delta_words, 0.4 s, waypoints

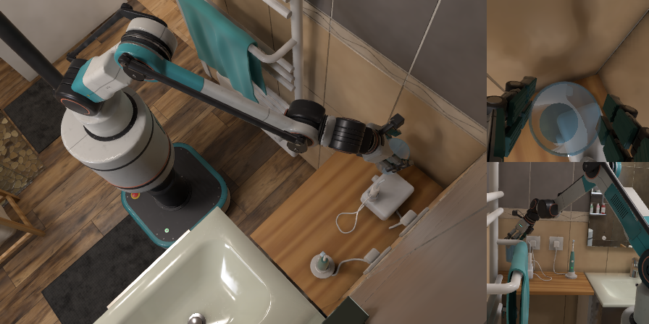R 261 1101 418, 60 79 14, 22 1 -98, 78. Camera 1316, -13 93 34, 99 14 0

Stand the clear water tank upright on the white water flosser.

R right 19 down 17 near 62 tipright 1 close 10
